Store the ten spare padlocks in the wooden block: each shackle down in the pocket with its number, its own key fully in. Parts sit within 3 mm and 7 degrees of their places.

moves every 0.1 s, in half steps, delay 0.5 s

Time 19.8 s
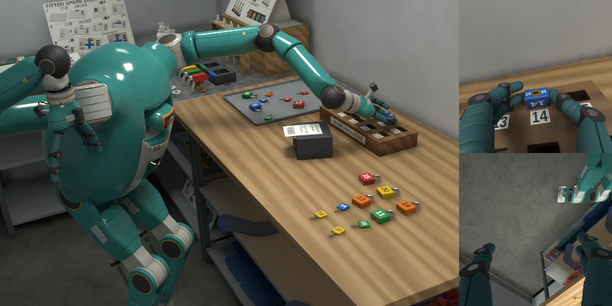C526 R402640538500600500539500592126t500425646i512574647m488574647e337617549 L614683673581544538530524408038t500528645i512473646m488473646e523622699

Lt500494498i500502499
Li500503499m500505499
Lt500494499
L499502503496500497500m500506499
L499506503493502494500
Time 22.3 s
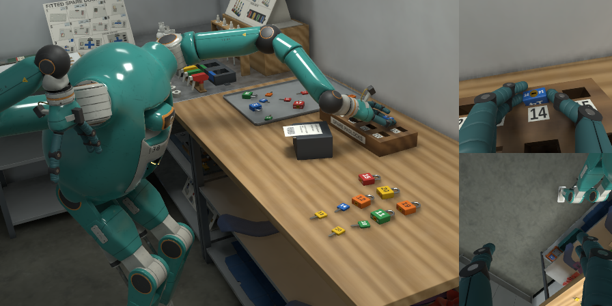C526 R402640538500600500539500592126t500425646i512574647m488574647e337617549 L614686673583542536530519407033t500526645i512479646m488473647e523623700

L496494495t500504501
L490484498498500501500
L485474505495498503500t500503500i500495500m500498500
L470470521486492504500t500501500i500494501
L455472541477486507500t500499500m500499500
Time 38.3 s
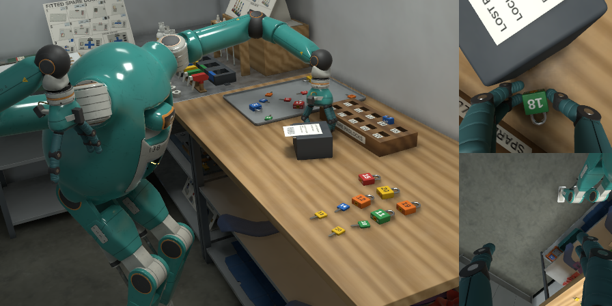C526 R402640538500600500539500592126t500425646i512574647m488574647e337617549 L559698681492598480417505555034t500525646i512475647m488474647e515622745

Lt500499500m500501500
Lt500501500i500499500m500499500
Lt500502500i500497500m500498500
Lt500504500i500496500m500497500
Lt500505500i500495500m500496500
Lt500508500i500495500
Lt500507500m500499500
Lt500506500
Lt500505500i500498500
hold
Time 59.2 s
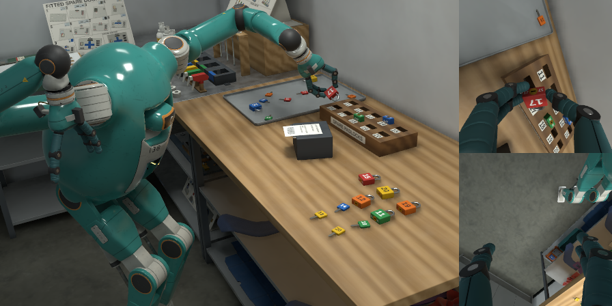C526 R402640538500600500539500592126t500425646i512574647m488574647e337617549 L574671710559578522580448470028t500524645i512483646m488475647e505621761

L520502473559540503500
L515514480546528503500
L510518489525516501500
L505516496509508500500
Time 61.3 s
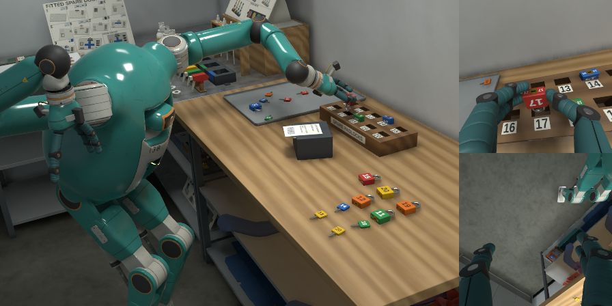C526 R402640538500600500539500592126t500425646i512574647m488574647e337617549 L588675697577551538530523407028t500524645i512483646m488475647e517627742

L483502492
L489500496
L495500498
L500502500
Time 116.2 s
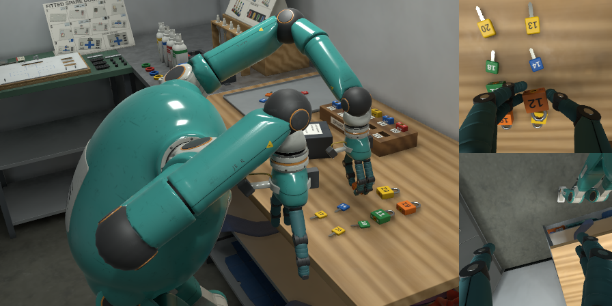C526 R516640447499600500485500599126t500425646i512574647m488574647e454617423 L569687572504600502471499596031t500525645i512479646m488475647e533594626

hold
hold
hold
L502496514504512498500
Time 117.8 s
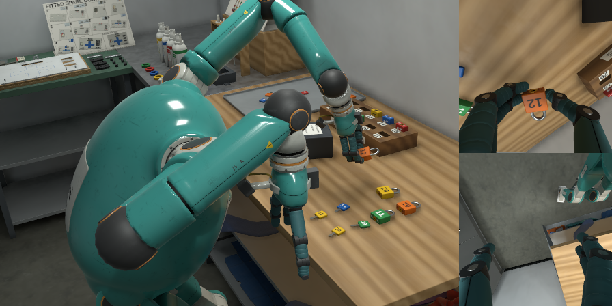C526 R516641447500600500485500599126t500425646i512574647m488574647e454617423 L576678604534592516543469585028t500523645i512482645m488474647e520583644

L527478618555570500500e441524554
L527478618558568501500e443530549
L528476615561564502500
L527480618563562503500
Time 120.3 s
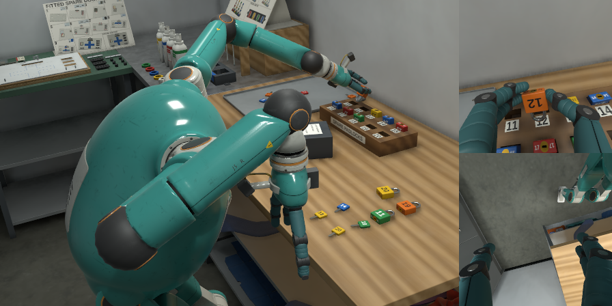C526 R516640447500600500485500599126t500425646i512574647m488574647e454616423 L601671703578553533527520406028t500523645i512482645m488474647e487610688

L495524498
L489514494
L484504494
L481500493
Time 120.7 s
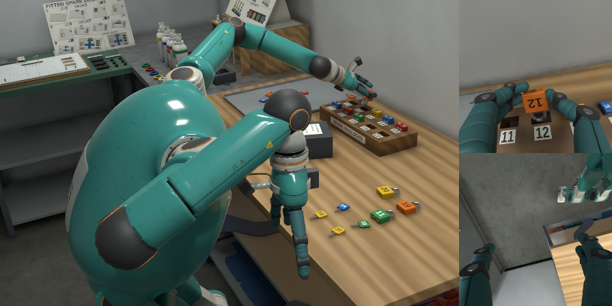C526 R516640447500600500485500599126t500425646i512574647m488574647e454616423 L606676705576553538529524408029t500524645i512482645m488475647e496613686

L481500491
L481498491
L481498491
L481498491e488494503
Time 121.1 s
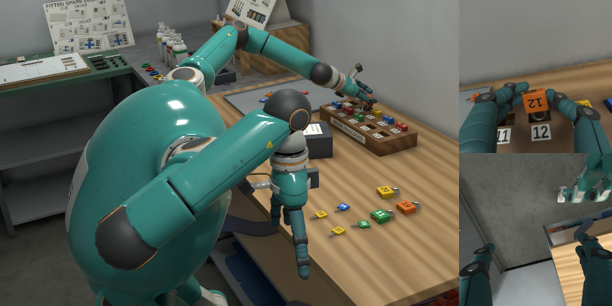C526 R516640447500600500485500599126t500425646i512574647m488574647e454616423 L605680704576552539530524408029t500524645i512482645m488475647e495614687

L481500491e488494503
L486500493e488496503
L489500496
L495500498
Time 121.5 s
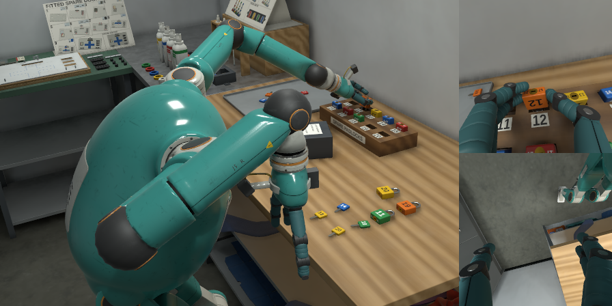C526 R516640447500600500485500599126t500425646i512574647m488574647e454616423 L601680703576552539530524408029t500524645i512482645m488475647e492614688

L500500500
L511502504
L519504507
L516504506
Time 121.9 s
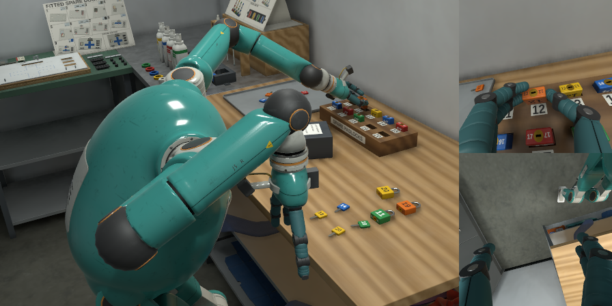C526 R516640447500600500485500599126t500425646i512574647m488574647e454617423 L597680701576552539530524408029t500524645i512482645m488475647e489613689

L505504502
hold
hold
hold
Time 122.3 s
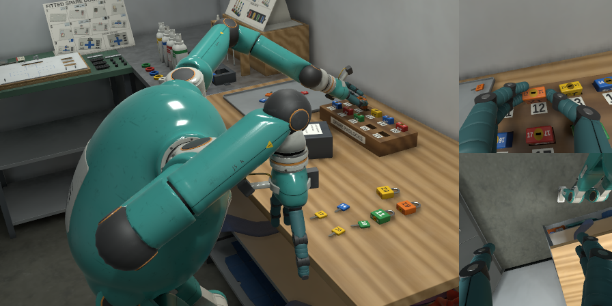C526 R516640447500600500485500599126t500425646i512574647m488574647e454617423 L598680701576552539530524408029t500524645i512482645m488475647e490613688

L500500500501500502500
L501500502496500506500
L504498503494500510500
L504502500
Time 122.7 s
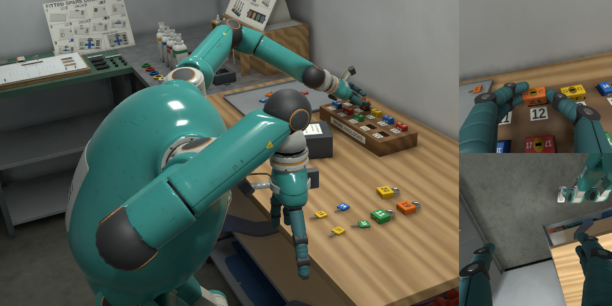C526 R516640447500600500485500599126t500425646i512574647m488574647e454617423 L600681702576552539530524408029t500524645i512482645m488475647e491614688

L502508499499500503500
L500510500
L500510500
L500510500
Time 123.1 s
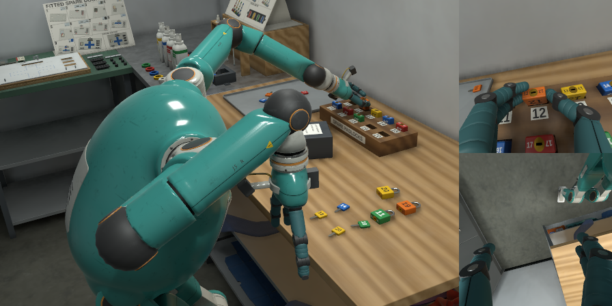C526 R516640447500600500485500599126t500425646i512574647m488574647e454617423 L600681702574555538530523407029t500524645i512482645m488475647e491613688

L498510501
L497508499
L499508498
L500510500
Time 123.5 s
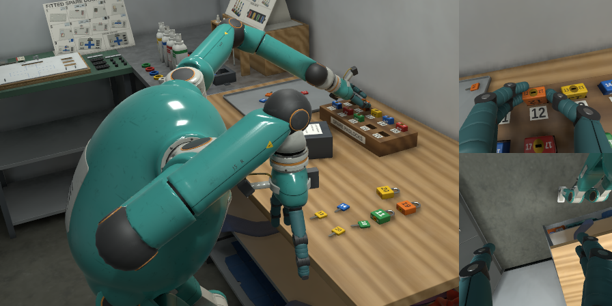C526 R516640447500600500485500599126t500425646i512574647m488574647e454617423 L600683702573558537529523407029t500524645i512482645m488475647e493613687

L500510500
L498508501
hold
L500500500
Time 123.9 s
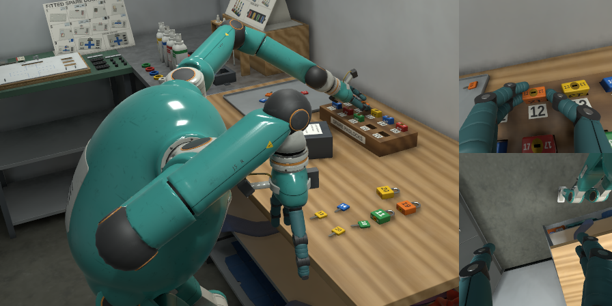C526 R516640447500600500485500599126t500425646i512574647m488574647e454617423 L600685702573557537529523407029t500524645i512482645m488475647e493614687

hold
hold
hold
hold
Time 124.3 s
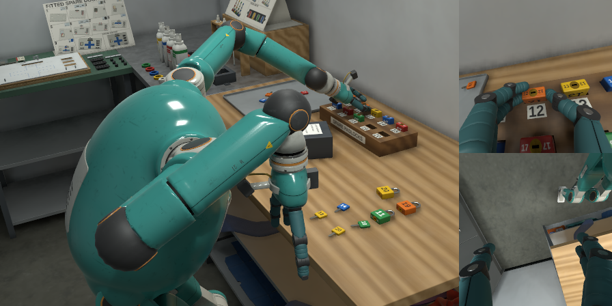C526 R516640447500600500485500599126t500425646i512574647m488574647e454617423 L600685702573557537529523407028t500523645i512482645m488475647e494615687

hold
L498502501t500497499m500506498
Lt500499500m500501500
Lt500501500i500499500m500499500
Lt500503500i500497500m500498500
Lt500504500i500495500m500497500
Lt500505500m500497499
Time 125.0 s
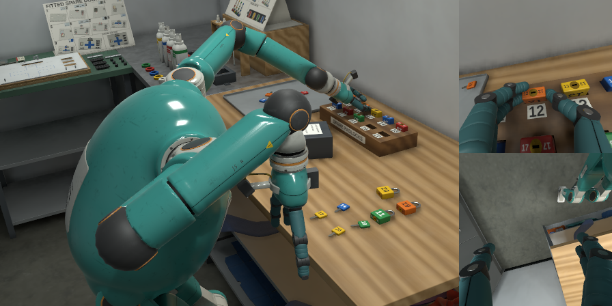C526 R516640447500600500485500599126t500425646i512574647m488574647e454617423 L600685702573557537529523407028t500524645i512482645m488475647e494615687

Lt500505500i500497500
L500502500t500505501m500499500
L500500500t500505501
L499496498t500505501
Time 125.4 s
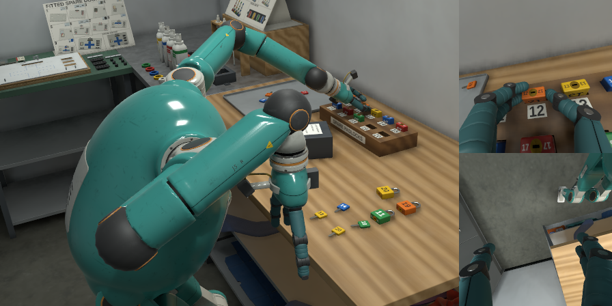C526 R516640447500600500485500599126t500425646i512574647m488574647e454617423 L600685702573557537529523407031t500524645i512480645m488472648e494615687

L496486497t500505501
L494472496
L493460490496498500500i500495501m500499500
L494450478488492499500i500494501m500499499
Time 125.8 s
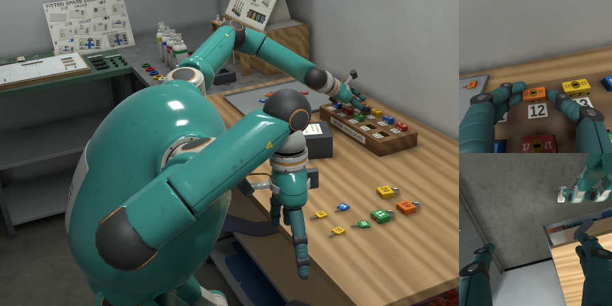C526 R516640447500600500485500599126t500425646i512574647m488574647e454617423 L600685702573557537529523407037t500527645i512477645m488469647e493615687

L493454457478484499500i500494501m500500499
L490472427462472500500
L489488401449460500500i500498501e522480485
L487502382443450500500
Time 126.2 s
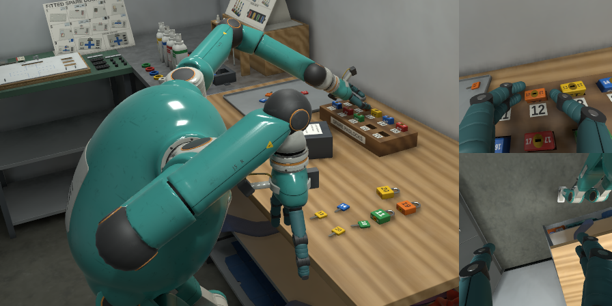C526 R516640447500600500485500599126t500425646i512574647m488574647e454617423 L599681701573558537529523407042t500532646i512476645m488469647e492613688

L486508376441446501500
L485512374442442503500
L485510374444438504500e556490465
L484510373447436505500e561486456
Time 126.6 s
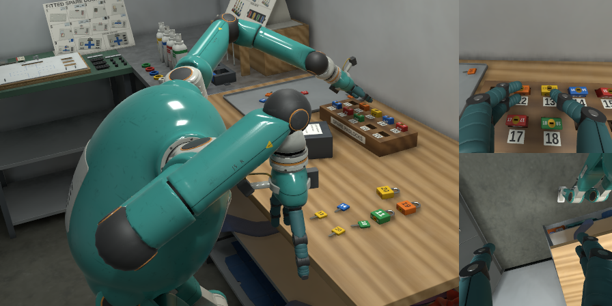C526 R516640447500600500485500599126t500425646i512574647m488574647e454617423 L596674686566567534548497413045t500532646i512470646m488469646e491608686

L484510373451434508500e562492453
L485510374451430510500e564498448
L486512376457428512500e563498442
L485512374459428512500
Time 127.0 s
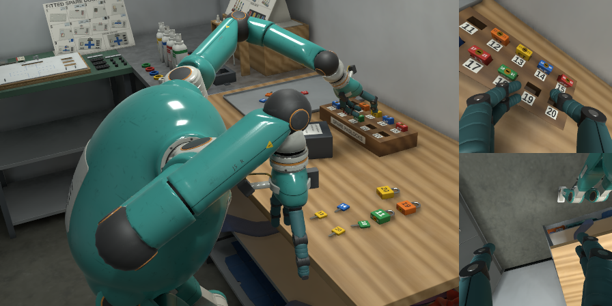C526 R516640447500600500485500599126t500425646i512574647m488574647e454617423 L592676658551581527580466450045t500532646i512470647m488470646e502606680

L485510374465426514500
L485510374468424517500
L485512374471424518500
L485512374475422518500e549512417
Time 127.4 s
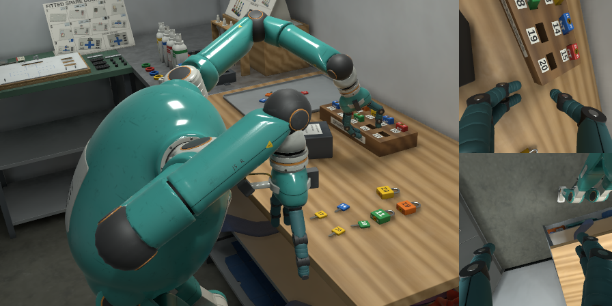C526 R516640447500600500485500599126t500425646i512574647m488574647e454617423 L588678630534592518593464510045t500532646i512470647m488470646e516605668

L485512374481422520500e544510411
L485510374482422524500e539516409
L486512376485422525500
L485514379490424525500
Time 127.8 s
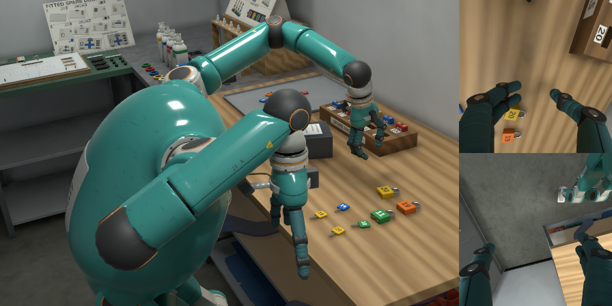C526 R516640447500600500485500599126t500425646i512574647m488574647e454617423 L585681605517598510578480560045t500532646i512470647m488470646e526607657

L486518391494432525500
L490524412499446521500
L492526442500464513500
L496524473499482507500
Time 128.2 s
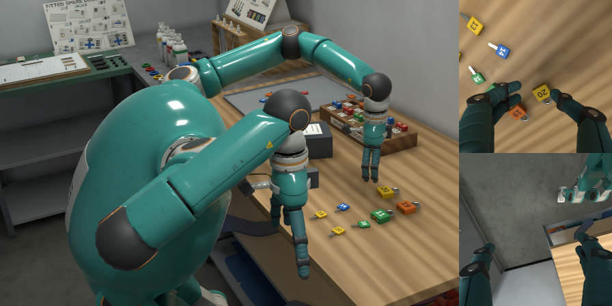C526 R516640447500600500485500599126t500425646i512574647m488574647e454617423 L580684574495600499524503597045t500532646i512470647m488470646e538611632

L500516491
L501508497
hold
hold
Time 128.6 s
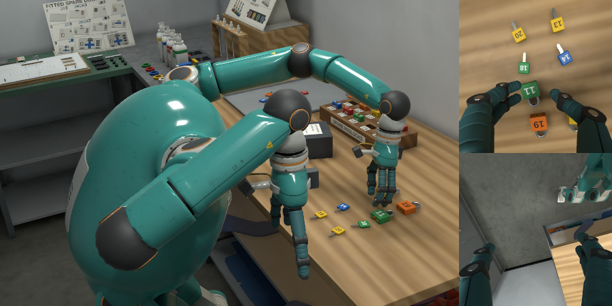C526 R516640447500600500485500599126t500425646i512574647m488574647e454617423 L578688555482598493485505599045t500532646i512470647m488470646e541616617

hold
hold
L499508503
L498516501
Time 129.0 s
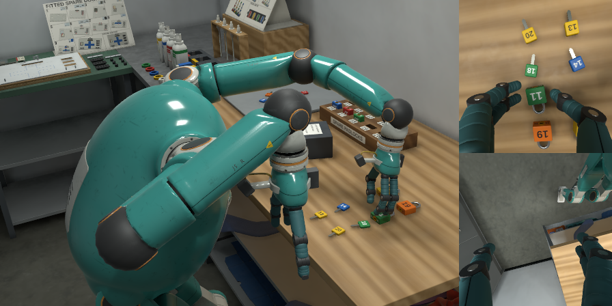C526 R516640447500600500485500599126t500425646i512574647m488574647e454617423 L577691553481598491480505598045t500532646i512470647m488470646e541620613

L498528501
L500534500t500496500i500504500m500504500
L500528500t500495500i500505500m500505500
L500518500t500495500i500505500
L500510500t500495500i500505500m500505500
Lt500495500i500505500m500505500
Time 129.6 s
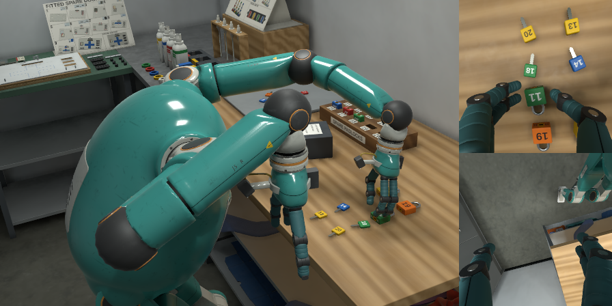C526 R516640447500600500485500599126t500425646i512574647m488574647e454617423 L577692553481598491480505598045t500532646i512470647m488470646e541620614

L500502500499502498500m500501500
Lt500497499i500501499m500502499
L499502498500500500500i500500499
Lt500496499i500502499m500505499
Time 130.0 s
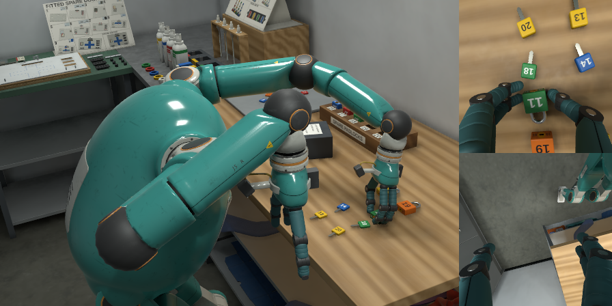C526 R516640447500600500485500599126t500425646i512574647m488574647e454617423 L577698553481598491480505598037t500528646i512474647m488473646e542624613

Li500502500
L500494500
L500486500501500497500
L500470500504502489500
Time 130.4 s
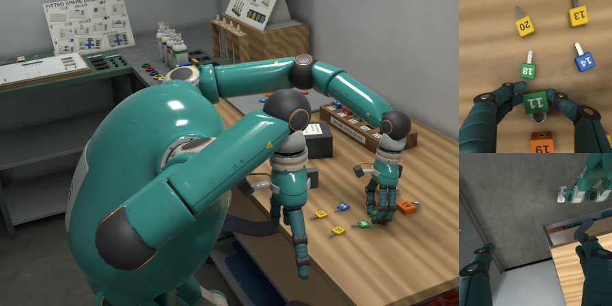C526 R516640447500600500485500599126t500425646i512574647m488574647e454617423 L577698553481598491481505598032t500525646i512478647m488474647e542624614

L497458499507502481500
L495450498513504467500
L493452499518506458500
L493464499516506464500e480426490
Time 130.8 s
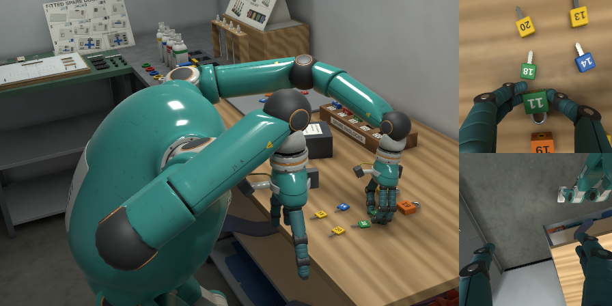C526 R516640447500600500485500599126t500425646i512574647m488574647e454617423 L577698553481598492480505598031t500525646i512480646m488474647e542623613

L493480499511504473500e477428471
L497490499507502486500e482450475
L500494500
hold
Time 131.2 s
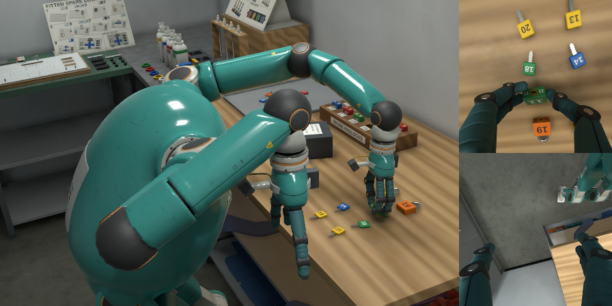C526 R516640447500600500485500599126t500425646i512574647m488574647e454617423 L577690553496600498483502599031t500525646i512480646m488474647e540613615

L501500502500500500500
hold
hold
L501496515502508499500t500495499i500501500m500506499
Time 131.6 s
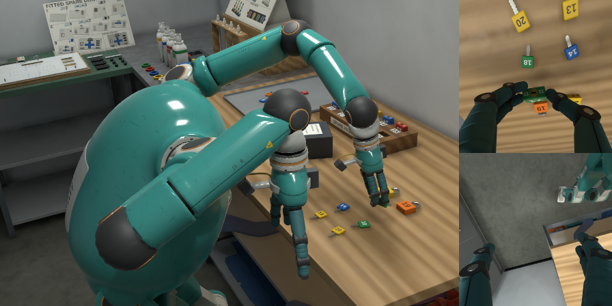C526 R516640447500600500485500599126t500425646i512574647m488574647e454616423 L576684553518598507486496599031t500525646i512480646m488474647e536599611

L504494536505518497500t500493498i500503499m500508498
L507488567511534495500t500493498m500509498
L509484593515550495500t500493498i500503499m500510498
L511482612518558496500
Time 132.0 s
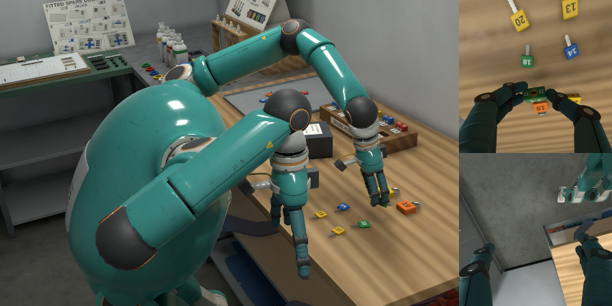C526 R516640447500600500485500599126t500425646i512574647m488574647e454616423 L576685553518598507486496599031t500525646i512480646m488474647e536599611

L512482620521562497500
L511482623522564496500
L511482623525564497500e458482588
L511480623527564496500
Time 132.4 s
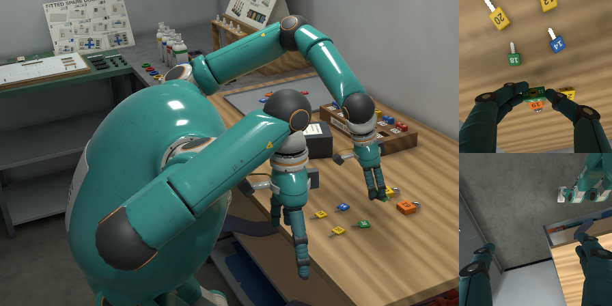C526 R516640447500600500485500599126t500425646i512574647m488574647e454617423 L578683564522597509505490599028t500524645i512482645m488474647e534595622

L511478623529564495500
L511480623530562497500
L511482623530562499500e443500571
L511482623533560500500e440500566
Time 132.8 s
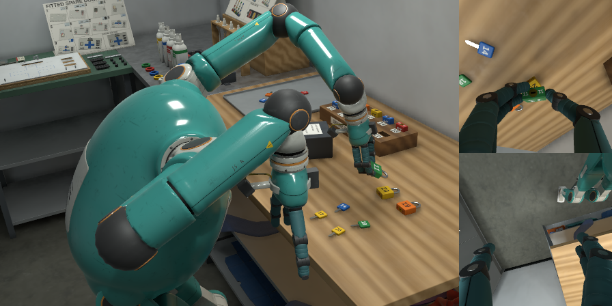C526 R516640447500600500485500599126t500425646i512574647m488574647e454617423 L580679587528595511544477587028t500523645i512483645m488474647e529593639

L512480620533560500500e440506561
L513478622536560501500e439508558
L511482623536560501500e440526559
L511480623538558500500e441530554
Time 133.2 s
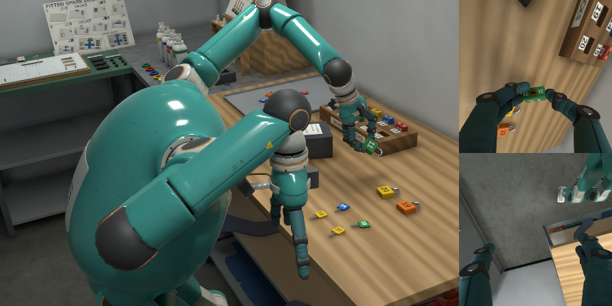C526 R516640447500600500485500599126t500425646i512574647m488574647e454617423 L583675614537592515577461550028t500523645i512483645m488474647e518592658

L512482625538558502500
L513480622541558503500
L511480623541556503500
L511480623543554502500
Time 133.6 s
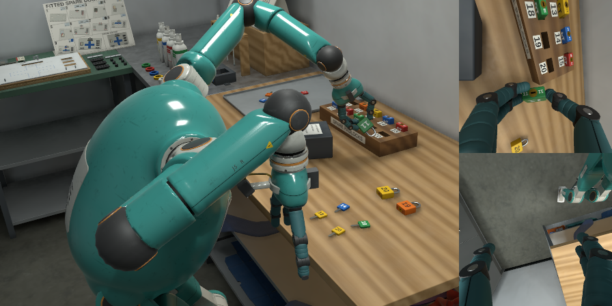C526 R516640447500600500485500599126t500425646i512574647m488574647e454617423 L586671642544588518589455500028t500523645i512483645m488474647e504593672

L511480623544554504500e468514517
L513480622546554505500e476516514
L514482619546552503500
L509494608542544505500
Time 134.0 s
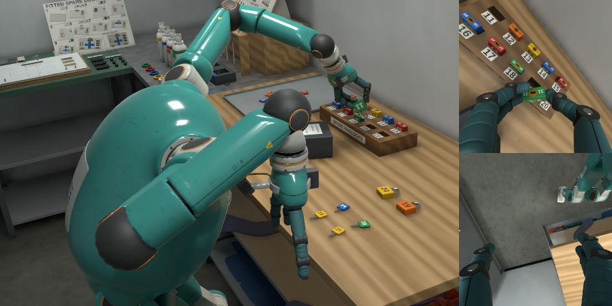C526 R516640447500600500485500599126t500425646i512574647m488574647e454617423 L589667669551583522579464450028t500523645i512483645m488474647e492599683

L508506591537536504500
L505528562526526503500
L503540534514514502500
L501536513507506501500
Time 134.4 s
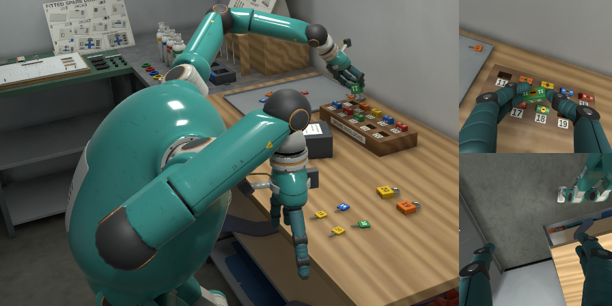C526 R516640447500600500485500599126t500425646i512574647m488574647e454617423 L592662696559577525551489415028t500523645i512483645m488474647e485602687

L501526502
hold
L500504500
L500500500
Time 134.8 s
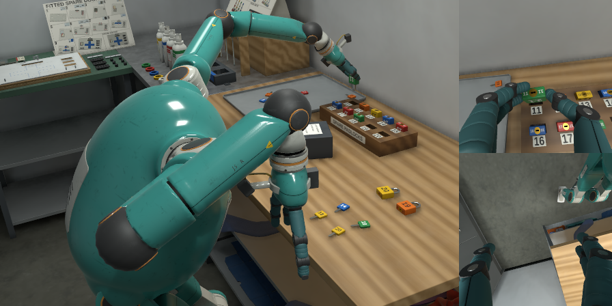C526 R516640447500600500485500599126t500425646i512574647m488574647e454617423 L593665716563573527526513404028t500523645i512483645m488474647e485606688

hold
hold
L499506498503498496500
L500514496505496496500
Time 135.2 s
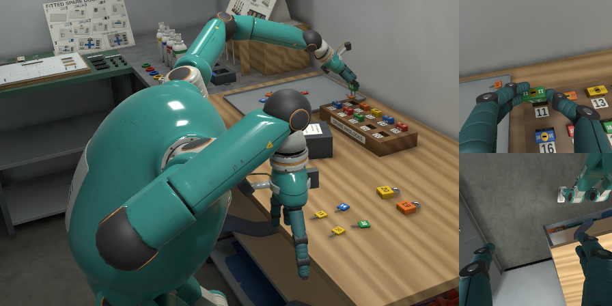C526 R516640447500600500485500599126t500425646i512574647m488574647e454617423 L594670718564572527523516404028t500523645i512483645m488474647e486608688

L499524494507496497500
L498532492507498497500
L497534495
L499532498m500511497
L500524500
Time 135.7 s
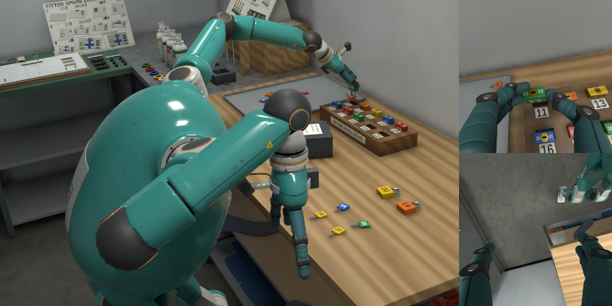C526 R516640447500600500485500599126t500425646i512574647m488574647e454617423 L594671718564571529524517404028t500523645i512483645m488474647e486608688

L500514500
L500506500
hold
hold
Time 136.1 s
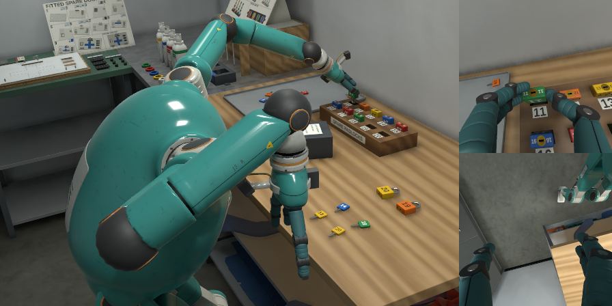C526 R516640447500600500485500599126t500425646i512574647m488574647e454617423 L593677717565568533526521406028t500523645i512483645m488474647e487610688

hold
hold
L500500500499500498500
L500500500498498496500
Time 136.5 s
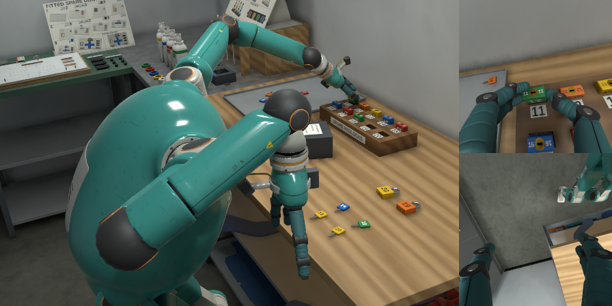C526 R516640447500600500485500599126t500425646i512574647m488574647e454617423 L594681717565568533526521406028t500523645i512483645m488474647e488611688

L497502499500498496500
L497506499
L500510500
L502510499
L501510497
L499510498
